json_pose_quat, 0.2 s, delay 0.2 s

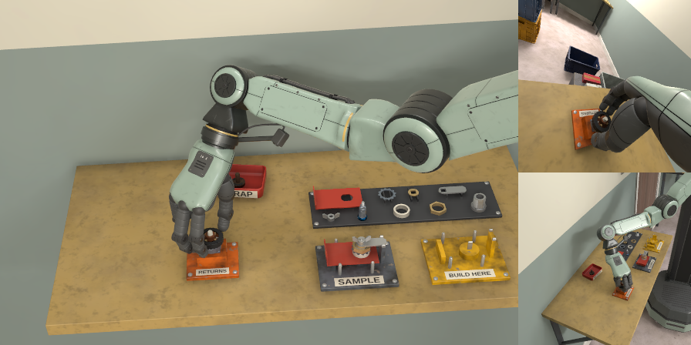R 636 -362 62, 0 0 -100, 73 69 0, 51, tips 19 21 149, 31 91 150, 8 91 150, -13 49 79. Camera 703 739 1094, -11 -77 -63, -98 18 -4
{"arm": {"position": [0.636, -0.362, 0.062], "rotation": [0.001, -0.396, -0.918, -0.001], "gripper": 0.051, "thumb": [0.019, 0.021, 0.149], "index": [0.031, 0.091, 0.150], "middle": [0.008, 0.091, 0.150], "ring": [-0.013, 0.049, 0.079]}}

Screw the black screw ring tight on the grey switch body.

{"arm": {"rotation": [0.001, -0.409, -0.913, -0.001], "gripper": 0.034, "thumb": [0.019, 0.031, 0.149], "index": [0.031, 0.081, 0.150], "middle": [0.008, 0.081, 0.150], "ring": [-0.014, 0.049, 0.079]}}
